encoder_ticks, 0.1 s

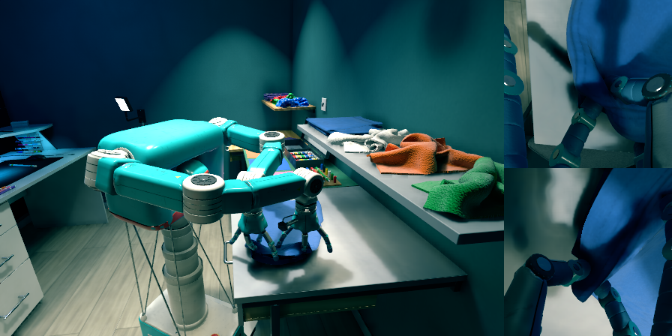R joints 88 20 -74 61 86 -86 -48, 545 -34 803, 0 0 -100, -29 96 0, 2, tips 0 -6 119, 76 0 122, 0 9 120, -75 0 122. L joints 95 5 -79 72 -91 83 170, 410 -107 803, 0 -1 -100, 9 100 -1, 2, tips 0 25 122, 81 0 120, 0 10 118, -75 0 122. Torso joints 335. Base. Camera 720 -697 1298, -43 84 -33, 89 45 -3
3052,2273,1205,2744,3031,1069,1499,2,0,-6,119,76,0,122,0,9,120,-75,0,122,3128,2105,1150,2862,1011,2993,3980,2,0,25,122,81,0,120,0,10,118,-75,0,122,335,0,0,2048

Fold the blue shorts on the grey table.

3072,2269,1217,2750,3041,1048,1513,0,0,12,104,75,0,122,0,-21,94,-75,0,122,3140,2132,1163,2904,1025,3009,3998,0,0,-2,106,85,0,117,0,37,88,-75,0,121,335,0,0,2048
